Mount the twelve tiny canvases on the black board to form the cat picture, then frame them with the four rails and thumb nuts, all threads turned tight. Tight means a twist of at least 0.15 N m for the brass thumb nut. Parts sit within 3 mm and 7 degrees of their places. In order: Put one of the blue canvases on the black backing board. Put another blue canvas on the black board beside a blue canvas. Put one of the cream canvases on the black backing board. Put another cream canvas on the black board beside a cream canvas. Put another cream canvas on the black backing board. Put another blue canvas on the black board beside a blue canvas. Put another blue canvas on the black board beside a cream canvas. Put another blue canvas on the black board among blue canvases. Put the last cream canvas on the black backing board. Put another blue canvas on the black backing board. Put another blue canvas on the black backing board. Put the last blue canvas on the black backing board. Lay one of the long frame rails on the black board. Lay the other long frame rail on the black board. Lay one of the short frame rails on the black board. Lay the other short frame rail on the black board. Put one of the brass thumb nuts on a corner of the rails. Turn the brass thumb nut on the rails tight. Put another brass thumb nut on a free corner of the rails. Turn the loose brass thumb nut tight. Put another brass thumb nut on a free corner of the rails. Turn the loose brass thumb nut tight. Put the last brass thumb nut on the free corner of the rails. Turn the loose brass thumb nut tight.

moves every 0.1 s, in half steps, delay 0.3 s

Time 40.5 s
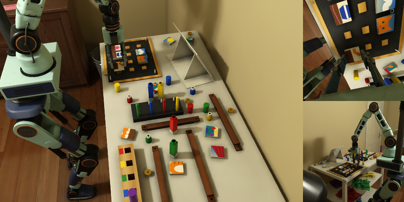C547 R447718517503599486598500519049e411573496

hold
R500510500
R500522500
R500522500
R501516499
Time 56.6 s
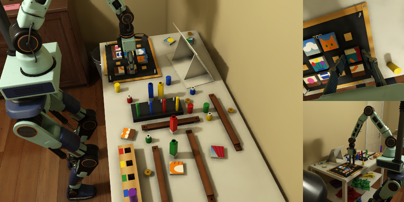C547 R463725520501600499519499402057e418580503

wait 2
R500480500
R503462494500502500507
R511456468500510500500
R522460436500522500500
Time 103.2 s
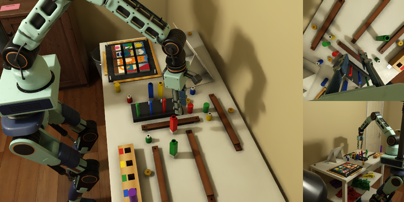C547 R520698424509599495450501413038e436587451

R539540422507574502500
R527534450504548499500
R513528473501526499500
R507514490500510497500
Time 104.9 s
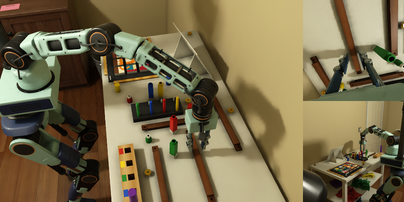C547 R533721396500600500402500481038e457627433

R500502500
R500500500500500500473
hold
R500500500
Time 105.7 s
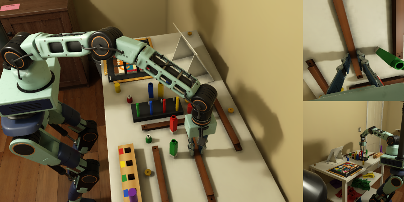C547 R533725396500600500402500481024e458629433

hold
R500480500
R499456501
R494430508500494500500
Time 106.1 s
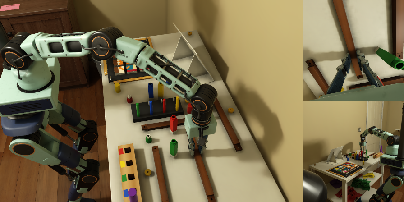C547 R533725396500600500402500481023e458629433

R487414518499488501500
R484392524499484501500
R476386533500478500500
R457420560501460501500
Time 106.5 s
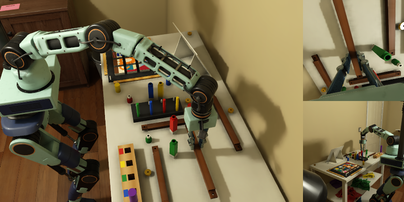C547 R532715397500600500402500478023e456623434

R435466589500440503500
R426488605500430503500
R422490607501428501500
R423494605501428501500
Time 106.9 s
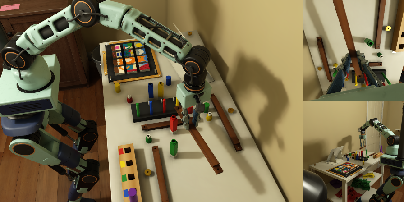C547 R525695407501600500411501455023e449604441

R423494605500428503500
R421494608500428503500
R421494608500428503500
R425498604501428501500
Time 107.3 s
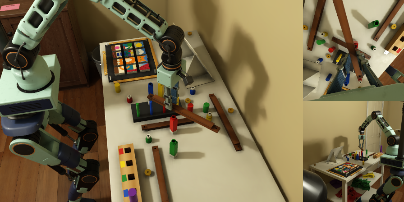C547 R508694431501600500448500415023e434585451

R426504605501428501500
R425512607501428501500
R423516605500428503500
R426522603500430503500
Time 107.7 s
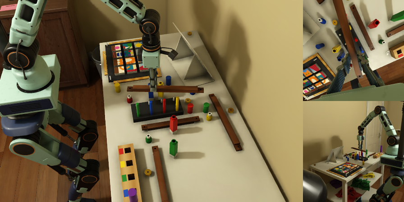C547 R491693454501600500501500400023e419573457

R428526601501430501500
R426528603501428501500
R426526603501430501500
R425526604501430501500
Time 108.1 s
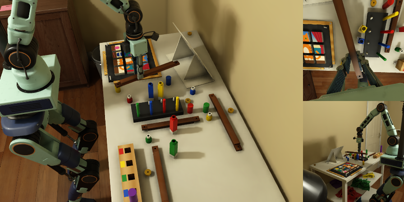C547 R474697477501600499554499416023e410569462

R426528603501430501500
R426528603501430501500
R426528603501430501500
R434524593503438500500
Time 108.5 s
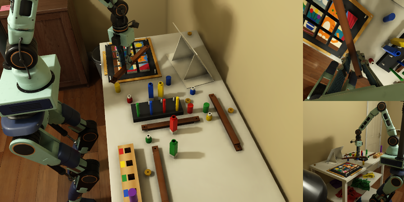C547 R457703500501600499590499456023e407568467

R447524578503448500500
R463526551501466501500
R481526526501482501500
R493516510
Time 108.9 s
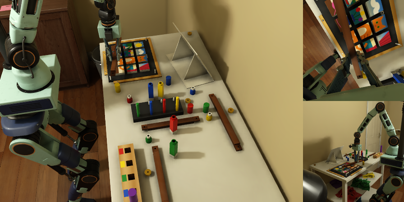C547 R442709521501600500600499505023e409571476

hold
hold
R501500499
hold
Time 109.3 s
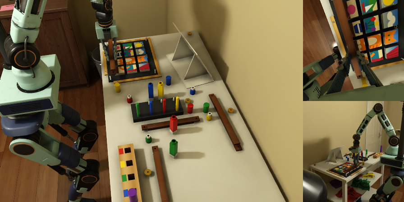C547 R438714527500600500598500518023e411574481

hold
R492502500500498500500
R482506501
R476508501
R479510501500498500500
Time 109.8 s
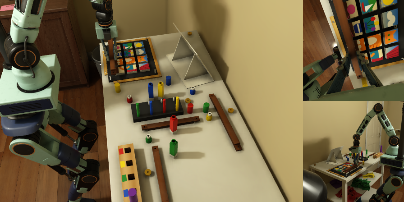C547 R438714527500600500598500518023e411574481

R486510500
R497510500
R500510500
R500510500
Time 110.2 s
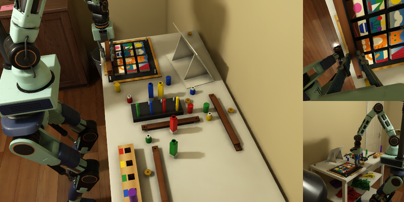C547 R433716527500600500598500519023e410573482

R500508500
R501508501
R500506500
hold
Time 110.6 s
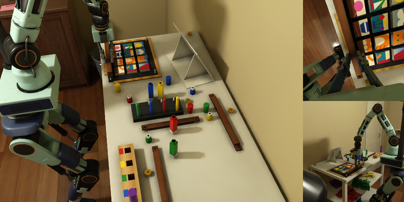C547 R433718527500600500598500519023e411574483

hold
hold
R500506500
R500514500
R500518500
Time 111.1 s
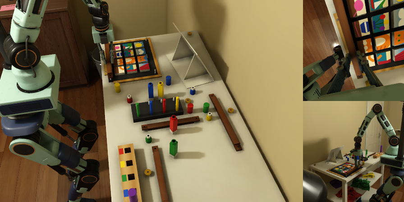C547 R433719527500600500598500519023e412575484

R500514500
R500510500
R500508500
hold
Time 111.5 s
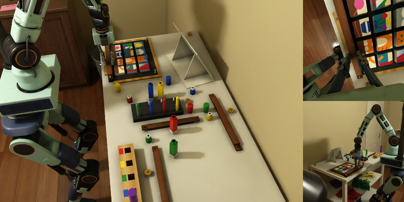C547 R433722527500600500598500519023e413576486

R500502500
hold
hold
R500500500
hold
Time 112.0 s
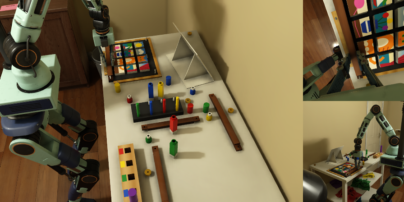C547 R433723527500600500598500519023e414577487

hold
hold
R500500500500500500510
R500500500500500500505
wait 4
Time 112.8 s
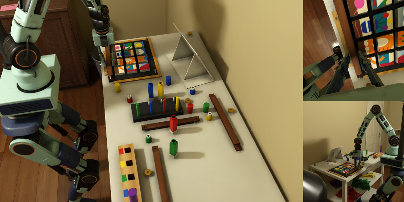C547 R433723527500600500598500519029e414577487

R500484500
R506464497500504500504
R530460482501522501500
R560466465501542504500
R586472449500560506500
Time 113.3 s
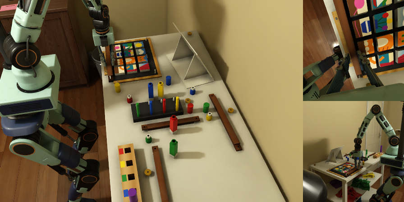C547 R433722527500600500598500519028e413576486

R602476436500572506500
R609480432501576504500
R611482434501576504500
R609482435501576504500
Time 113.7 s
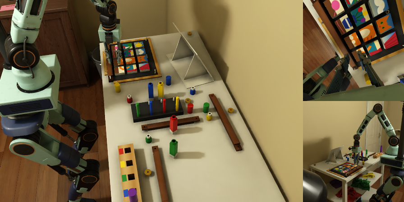C547 R445714520498600501600502490032e414574478

R611482434503576503500
R611482431504576502500
R609482432504576502500
R611482434504578502500
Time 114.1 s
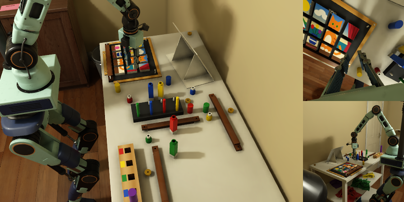C547 R469709505495600504577507437032e421576471

R611484434504578502500
R611484434504576499500
R612486432506576497500
R611498434506576497500
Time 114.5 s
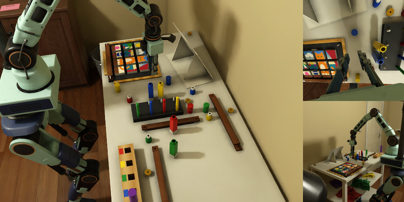C547 R494705490497599510529511405032e429581466

R609512435504576496500
R612518432503578494500
R612518432503576494500
R614518434503578494500
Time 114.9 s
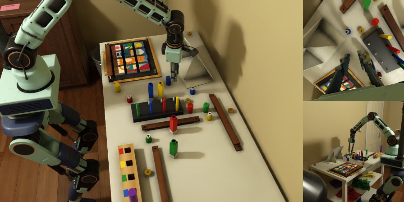C547 R518703476504599515472515405032e439590463

R609520435503576494500
R598520440502568493500
R585524450500556492500
R556528469500538494500
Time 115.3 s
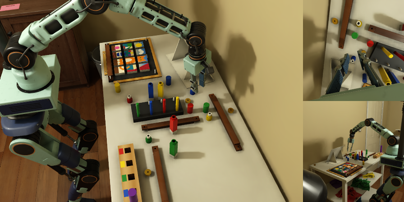C547 R543706461514598512424518438032e451607461

R529530484499520496500
R514518495499508496500
R506506500
hold
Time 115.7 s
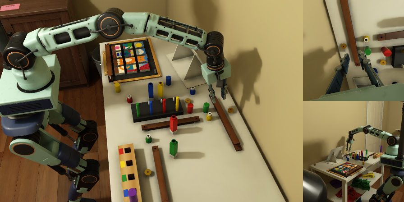C547 R560712450520598506406521475032e460628456

hold
R502512496
R502526493
R502542490
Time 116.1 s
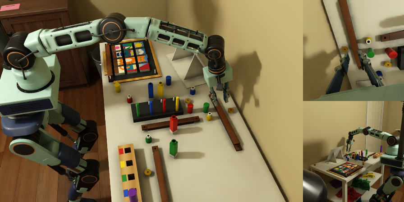C547 R562714449522597505405522478032e461630456

R503548492
R502544493
R500532497
R500516500
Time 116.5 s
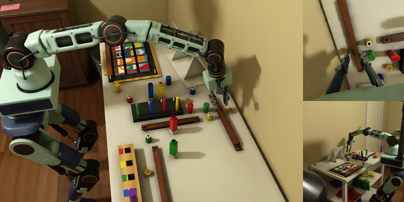C547 R562719448522597505405522478032e461633455

hold
R500500500
hold
R500500500500500500479
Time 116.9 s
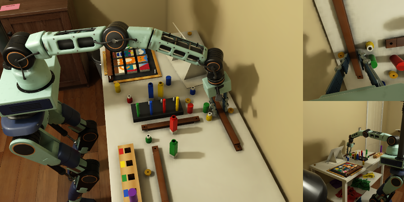C547 R562726447522597505405523478032e462638455

hold
hold
hold
hold
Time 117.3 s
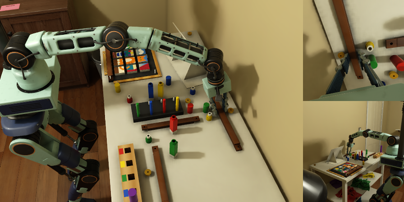C547 R563726447522597505405523478026e462638455

hold
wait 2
R500478500
R499454501500498500500
R484432507500490500500
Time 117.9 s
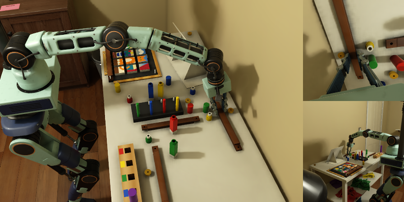C547 R562726447522597505405523478024e462638455

R469422513500476500500
R445414527500456500500
R422416540500440503500
R409416550500430503500
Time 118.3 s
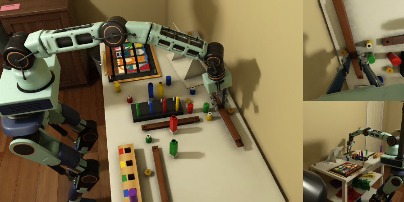C547 R561718448522597506406523475024e461630455

R406418555500424503500
R411422560500422503500
R413422563500422503500
R418422564500422503500
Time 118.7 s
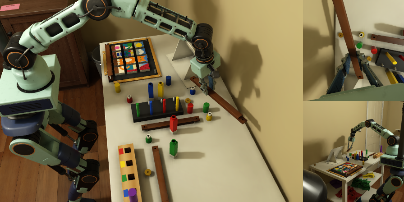C547 R546699456519597514424523439024e450604457

R419420568500420503500
R422426571500420503500
R423432578500416503500
R423456590500410503500
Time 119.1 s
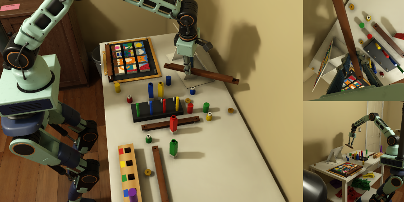C547 R527682469508597521472523407024e437588457

R422478601501402501500
R428494607500402503500
R432506608500404503500
R440530606501410501500
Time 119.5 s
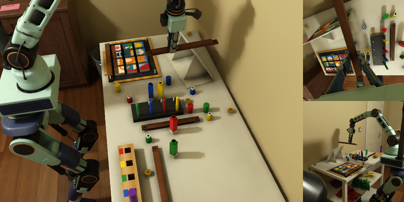C547 R509668486494598521533522408024e429580459

R452554595501422501500
R465582577501436501500
R476604562503450500500
R480614555503458500500
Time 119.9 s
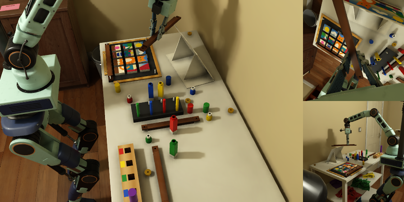C547 R494670510481598510586522453024e430582468

R481612556501460499500
R483602552501462499500
R486586543501468499500
R492564529501480499500
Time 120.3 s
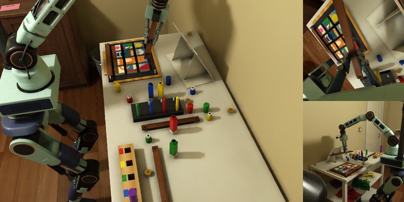C547 R488692525477597502597523493024e437591477

R495546515501490499500
R498522504501496499500
R500506500
R500500500
